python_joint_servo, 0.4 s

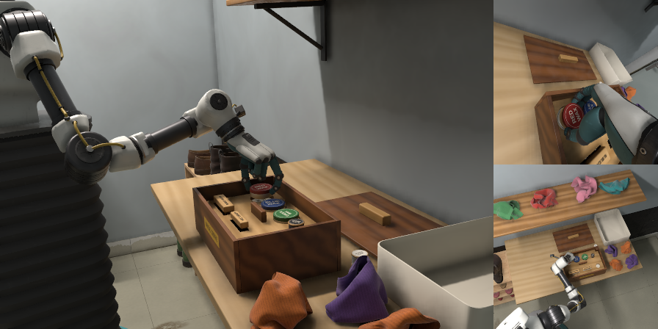R joints 6 35 100 3 -85 61, 437 -492 101, 1 0 -100, 54 -84 0, 49, tips 15 15 124, 24 79 125, 6 79 125, -10 43 56, -22 42 51. Torso joints 378. Base. Camera -167 -1435 476, 50 82 -27, 85 -53 -6
arm.servo_j([0.103, 0.604, 1.744, 0.046, -1.475, 1.059])
arm.gripper.move(0.049)
arm.move_thumb(0.015, 0.015, 0.124)
arm.move_index(0.024, 0.079, 0.125)
arm.move_middle(0.006, 0.079, 0.125)
arm.move_ring(-0.010, 0.043, 0.056)
arm.move_little(-0.022, 0.042, 0.051)
torso.move(0.378)
base.move(0.000, 0.000, 0.000)

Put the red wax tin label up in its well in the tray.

arm.servo_j([0.099, 0.591, 1.722, 0.033, -1.451, 1.058])
arm.gripper.move(0.034)
arm.move_thumb(0.015, 0.028, 0.122)
arm.move_index(0.023, 0.070, 0.124)
arm.move_middle(0.006, 0.072, 0.124)
arm.move_ring(-0.010, 0.043, 0.055)
